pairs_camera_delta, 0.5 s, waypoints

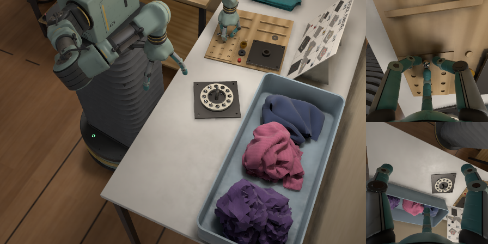R -75 -173 1306, 2 55 84, 55 -70 45, 142, tips 0 -82 147, 71 41 147, -71 41 147. L 207 -410 1825, 2 55 83, 100 -8 3, 26, tips 0 21 147, 18 -11 147, -18 -10 147. Base. Camera 2110, -2 -55 -83

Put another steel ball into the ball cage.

R: position x=+0 y=+0 z=+0 rotation rx=+0.0 ry=+0.1 rz=+0.0 | L: position x=+0 y=+0 z=+2 grip=-12 thumb thumb_x=+0 thumb_y=-6 thumb_z=+0 index index_x=-5 index_y=+3 index_z=+0 middle middle_x=+5 middle_y=+2 middle_z=+0 | base forward=+0 left=+0 turn_left=+0.0
